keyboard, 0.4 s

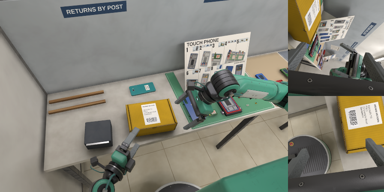R 180 603 356, -50 86 -7, -18 -3 98, 110. L -7 630 255, 49 11 86, -2 -99 13, 110. Base. Camera 1642, 3 81 59, 100 -4 0

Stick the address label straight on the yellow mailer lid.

esc
